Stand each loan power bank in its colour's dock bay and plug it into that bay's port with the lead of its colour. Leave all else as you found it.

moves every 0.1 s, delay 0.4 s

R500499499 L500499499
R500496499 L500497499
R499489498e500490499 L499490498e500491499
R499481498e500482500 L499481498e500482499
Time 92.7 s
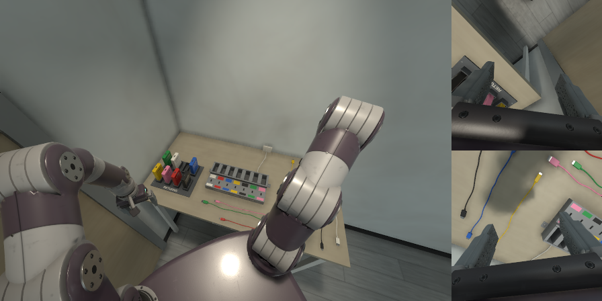C549 R582666346499600499408499460094e557554312 L411673318500600499408500461094e424557283

R500476498e500478500 L499477499e500478500
R500477498e499479499 L500477499e500478500
R499480499e500481501 L500480499e500480501
R499487499e502486502 L500488498e499486502
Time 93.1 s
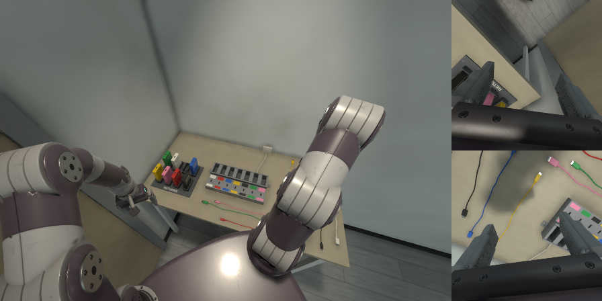C549 R582666345499600499408499460094e557555311 L411673318500600499408499461094e424558283

hold
hold
hold
hold
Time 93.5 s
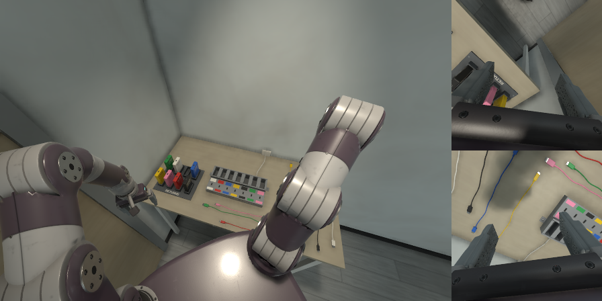C549 R582666346499600499408499460094e557554311 L411673318500600499408500461094e424557283

hold
B500500498
B501500490
B501500478
B502500466
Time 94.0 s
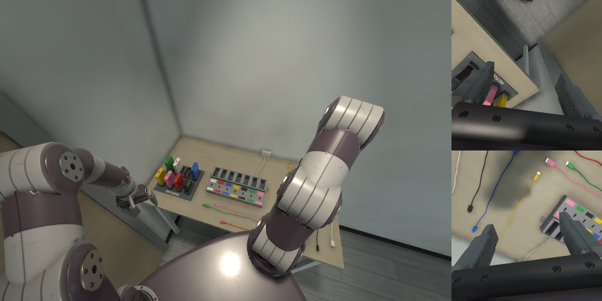C549 R582666346499600499408499460094e557554311 L411673318500600499408500461094e424557283

L500499499 B502501455
B503501446
B503500438
B504500431
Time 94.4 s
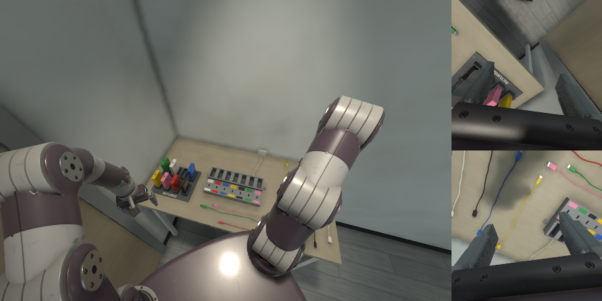C549 R583666346500600499408499460094e556554312 L411673318500600499408500461094e424557282

B504501427
B504501424
B504500424
B504500425
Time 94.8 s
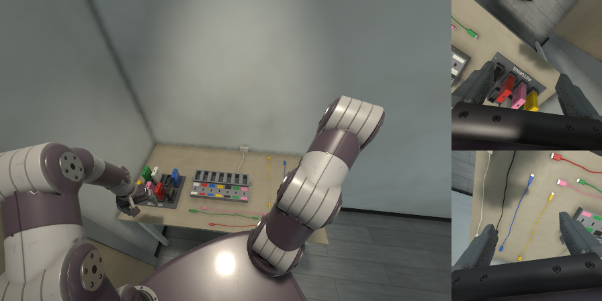C549 R583666346499600499408499460094e555554313 L411673318500600499408500461094e423557282

B504501429
B504501434
B504500441
B503500451
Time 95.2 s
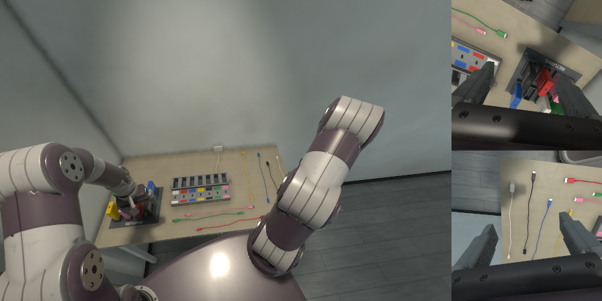C549 R583666346499600499408499460094e555554313 L411673318500600499408499461094e423557281

B502501461
B501501472
B501500484
hold
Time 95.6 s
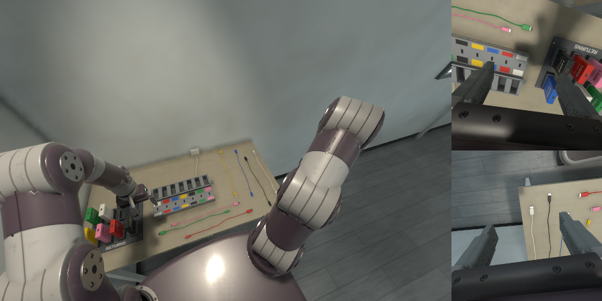C549 R582666346499600499408499460094e556554313 L411673318500600499408499461094e424557282

hold
hold
hold
hold
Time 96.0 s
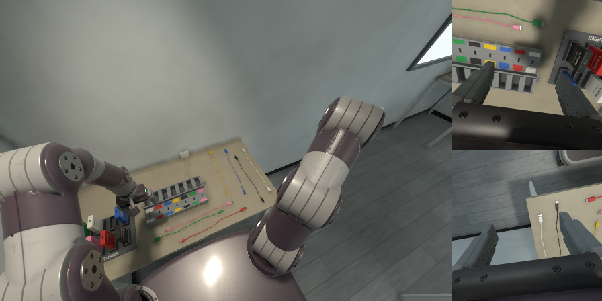C549 R582666346499600499408499460094e557554312 L411673318500600499408499461094e424557284

L492502495501500500460
L482507491502501501460
L468512486503502501460
L456516482504503501489
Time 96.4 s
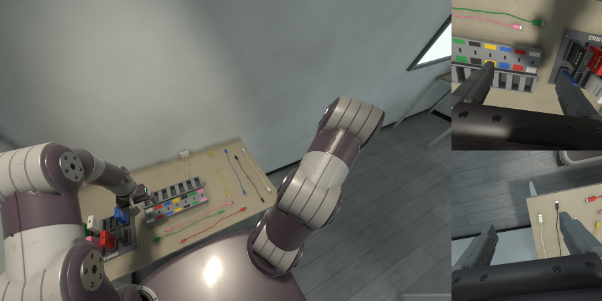C549 R582666346499600499408499460094e557554311 L411673318500600499408500461094e424557283

L450519479505503502500
L447520478506503503500
L446521477506503503500
L446521477505503503500
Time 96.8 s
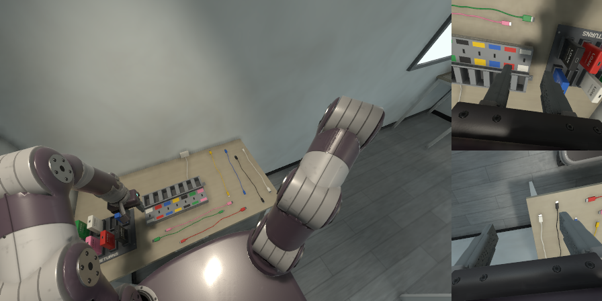C549 R582666346499600499408499460094e557554311 L401677314499600502407500463044e419558283

L446521477505503503500
L447520477505503503500
L449519478505503503500
L453517480505503503500
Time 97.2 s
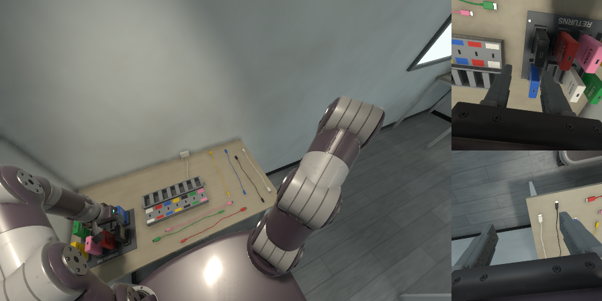C549 R582666346499600499408499460094e557554312 L379687305498599511406501467044e403566278

L464513484504502503500
L477508490502501502500
L489503495
hold
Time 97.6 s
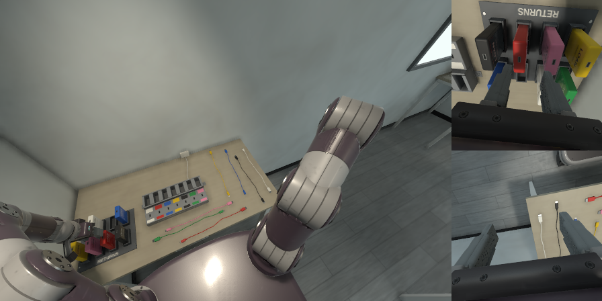C549 R583666346499600499408499460094e557554312 L356696296496598519404501472044e390577269

L500499500
hold
hold
L500499499
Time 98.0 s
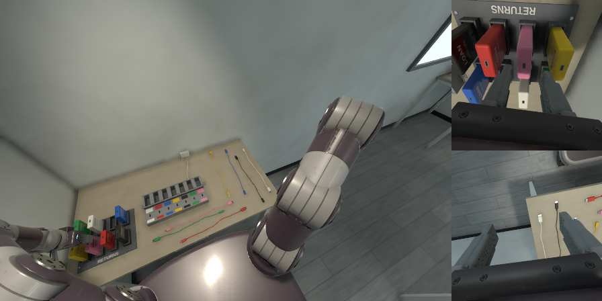C549 R583666346499600499408499460094e557554312 L348699292495598521404501474044e384584264

hold
L500498498
hold
L501499499
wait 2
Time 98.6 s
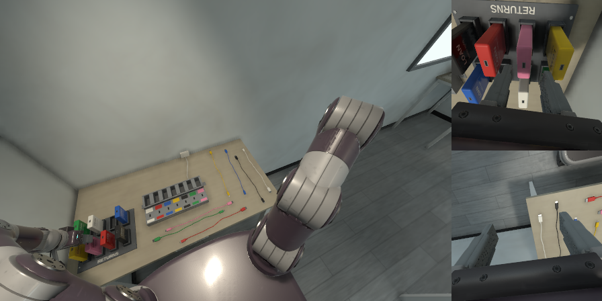C549 R583666346500600499408499460094e557554312 L348699292494598521404500473044e384584264

L502504499501496500500
L504509499501492500500
L504515499500491500500
L503517499500492500500
L502515499500495500500
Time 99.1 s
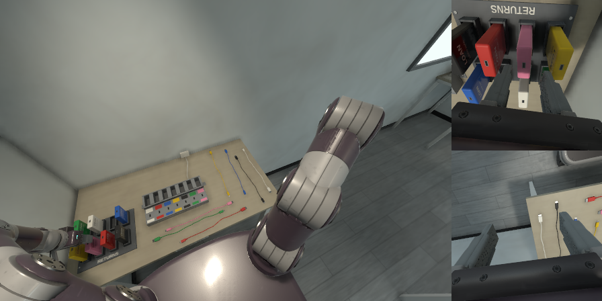C549 R583666346500600499408499460094e557554312 L348699292494598521404500473044e384583264

L501510499500498500460
L500504499500500501460
L501501499500500501467
hold
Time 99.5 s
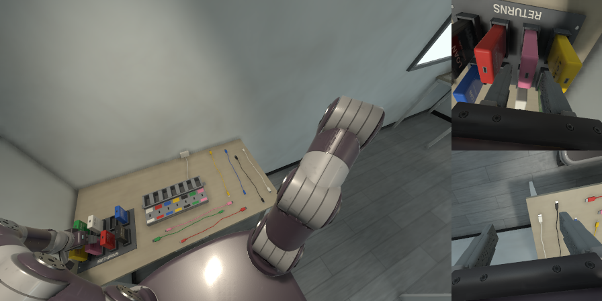C549 R583666346499600499408499460094e557554312 L349705292492597521408500462044e383588265

L500499499
L500492499
L500482499
L500467499
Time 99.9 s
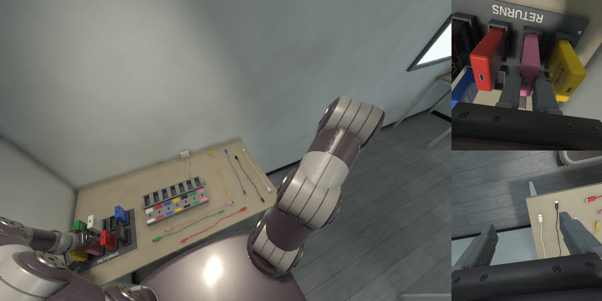C549 R583666346499600499408499460094e557554312 L349708292491597521408500460022e383590266

L501454499
L502446500
L503445502
L511452508
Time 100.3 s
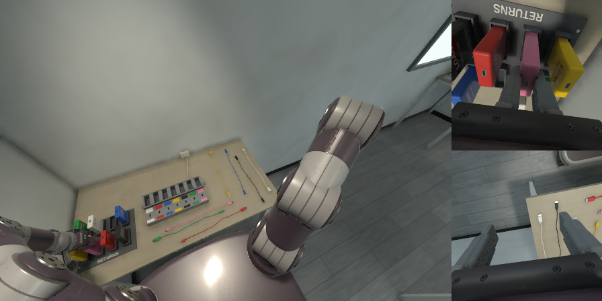C549 R583666346500600499408499460094e558554311 L349705292491597521408500460022e385587265

L521463516
L533478525
L542490533501500499500
L548497537
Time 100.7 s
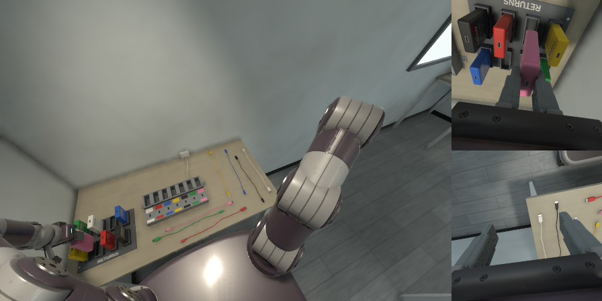C549 R583666346500600499408499460094e557554312 L350683292490597521408499460022e390570263

L549499538
L549498539
L550498538
L550499538
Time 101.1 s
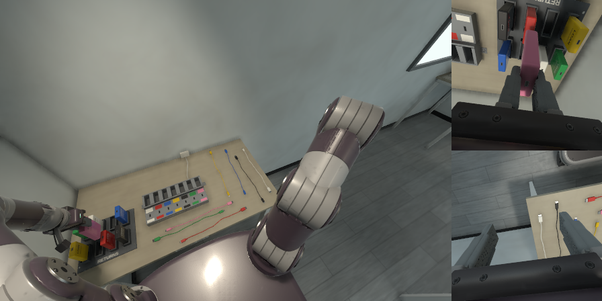C549 R583666346500600499408499460094e557554312 L363673303490597521408499460022e401560267

L550499539
L550498538
L550498538
L550498538
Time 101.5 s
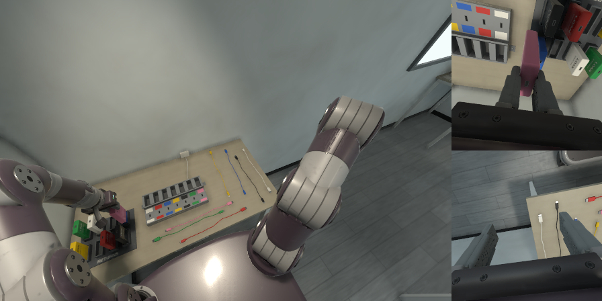C549 R582666346500600499408499460094e557554311 L384673319490597520409499460022e412558277

L550499538
L549501538
L548505537
L546511536501500498500
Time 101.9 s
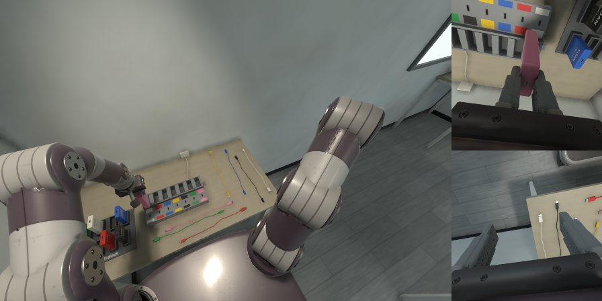C549 R582666345500600499408499460094e557554311 L405673336490597520409499460022e424560287

L545518535
L545523534
L543526532
L538527529
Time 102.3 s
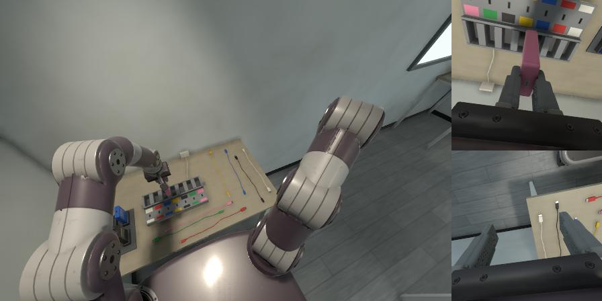C549 R582666345500600499408499460094e557554311 L426674353490597520409499460022e436566295

L531525523
L520519514
L510513507
hold
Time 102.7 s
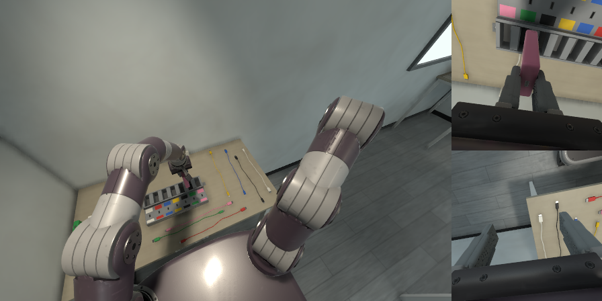C549 R582666345500600499408499460094e557554311 L445684368491598520409500459022e447580306

L500500499500500500500
hold
L500499499
hold
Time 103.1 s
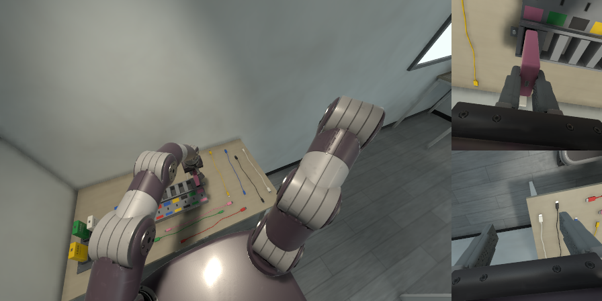C549 R582666345499600499408499460094e556554311 L454694375491597521409500459022e452592310

L499501500
L499505502
L499510502
L499515501
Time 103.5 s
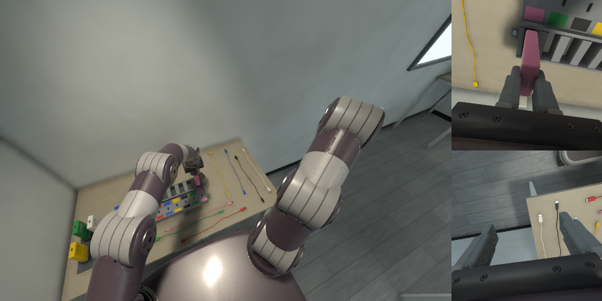C549 R582666345499600499408499460094e557554311 L454694376491597521409500459022e452593311

L499521499
L499523499
L500518498
L500511498
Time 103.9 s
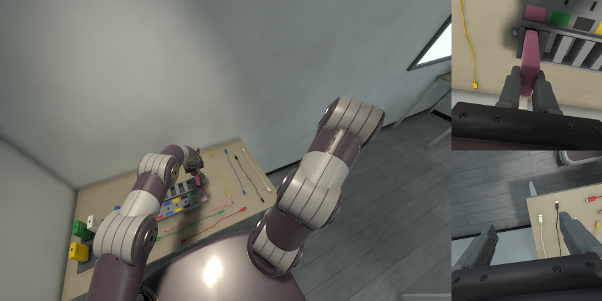C549 R582666345499600499408499460094e557554311 L454697377491597520409500459022e452596312

hold
hold
hold
L499500499
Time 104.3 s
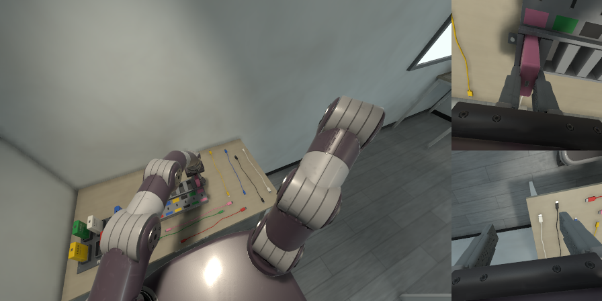C549 R582666345499600499408499460094e557554311 L454707377491597520409500459022e452604313

L499501499500500500518
hold
hold
hold
L500497498
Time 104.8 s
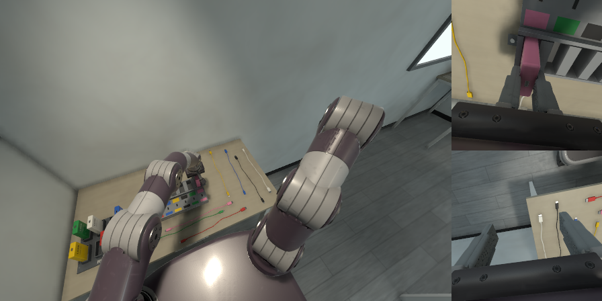C549 R582666345499600499408499460094e557554311 L454707377491597521409500460022e452605313

L499491498
L497485497500500500504
L488480492
L476479486
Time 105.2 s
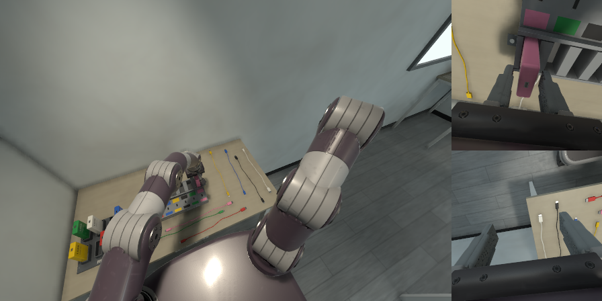C549 R582666345499600499408499460094e557554311 L454708377491597521409500459040e452606313

L462486479500499500500
L451493473
L446497470500498500500
L445499469
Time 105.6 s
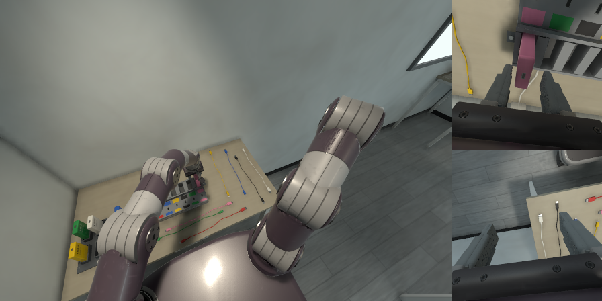C549 R582666345499600499408499460094e556554311 L452703376491597521409500460044e451599312

L445500469
L444499469499499501500
L444499469499498501500
L444500469
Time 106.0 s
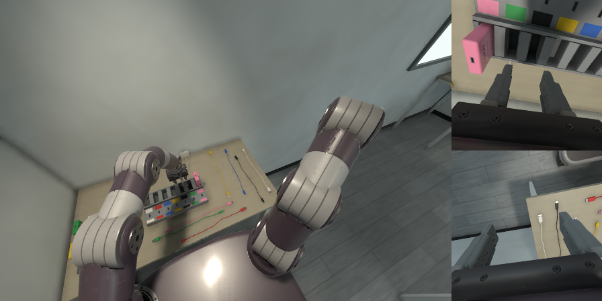C549 R582666345499600499408499460094e557554311 L433699365491597521409501458044e439589309

L444499469500499500500
L443499469500498500500
L443499469
L444500469499499501500
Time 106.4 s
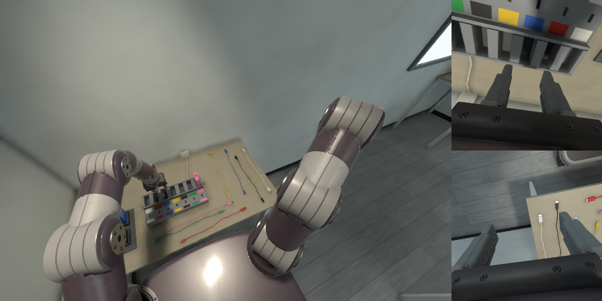C549 R582666345499600499408499460094e557554311 L409699352490597521410500457044e424584304

L444500468499499501500
L444500468500498501500
L443499468
L443499469
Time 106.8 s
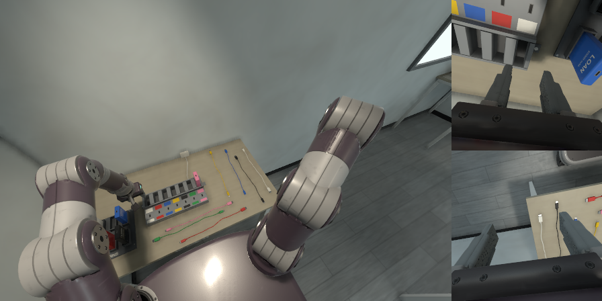C549 R583666345499600499408499460094e557554311 L385699339491597521411501455044e408582296

L444500469500498500500
L445499469
L447499470
L451499472500499501500
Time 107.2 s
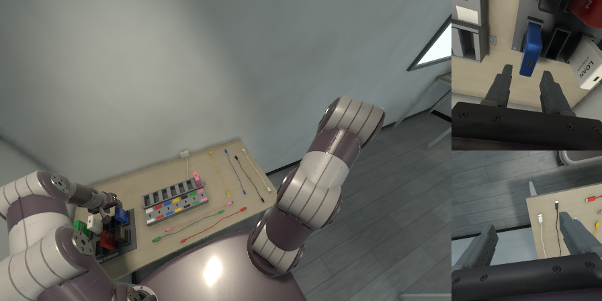C549 R583666345499600499408499460094e557554311 L361699326490597520411500454044e394585286

L462499479
L475499486
L488499493499499501500
hold
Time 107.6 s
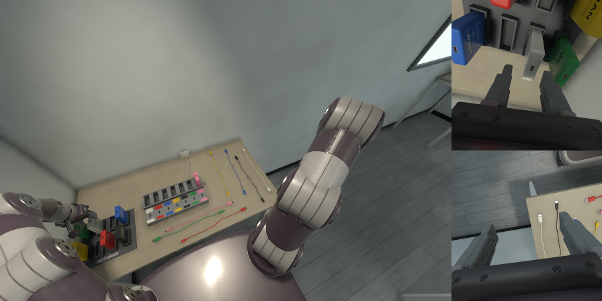C549 R583666345499600499408499460094e557554311 L338699313490597520412501452044e382590276

hold
hold
hold
hold
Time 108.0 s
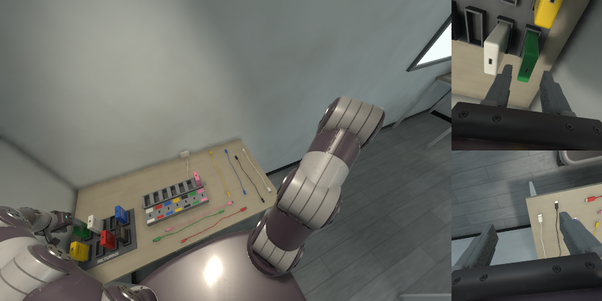C549 R583666346500600499408499460094e558554312 L326699307490597520413501451044e377594272

L500504501501503500500
L499510503501505500500
L499515504500505500500
L499518503500504501500
